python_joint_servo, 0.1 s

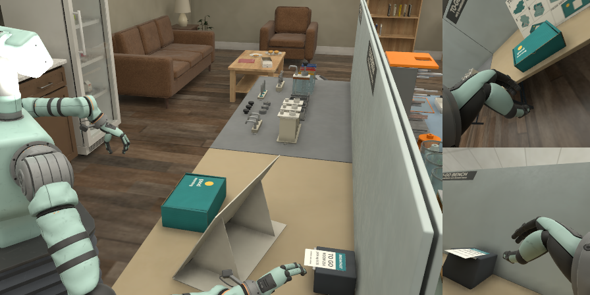R joints 0 41 12 75 27 20 32, 503 -580 135, 91 4 -41, 37 -50 78, 30, tips 13 18 105, 17 61 105, 4 61 106. L joints 19 76 -18 131 84 -71 42, 400 264 192, 0 0 -100, -86 50 0, 35, tips 13 -15 104, 18 -64 105, 4 -63 105. Torso joints 281. Base. Camera -143 -1168 878, 53 74 -41, 81 -59 -1
right.servo_j([0.004, 0.707, 0.201, 1.310, 0.475, 0.343, 0.556])
right.gripper.move(0.030)
right.move_thumb(0.013, 0.018, 0.105)
right.move_index(0.017, 0.061, 0.105)
right.move_middle(0.004, 0.061, 0.106)
left.servo_j([0.334, 1.328, -0.317, 2.281, 1.460, -1.244, 0.733])
left.gripper.move(0.035)
left.move_thumb(0.013, -0.015, 0.104)
left.move_index(0.018, -0.064, 0.105)
left.move_middle(0.004, -0.063, 0.105)
torso.move(0.281)
base.move(0.000, 0.000, 0.000)

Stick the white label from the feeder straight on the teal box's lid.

right.servo_j([0.003, 0.704, 0.204, 1.317, 0.475, 0.337, 0.554])
left.servo_j([0.330, 1.329, -0.314, 2.277, 1.463, -1.240, 0.725])
base.move(-0.004, -0.023, 0.047)
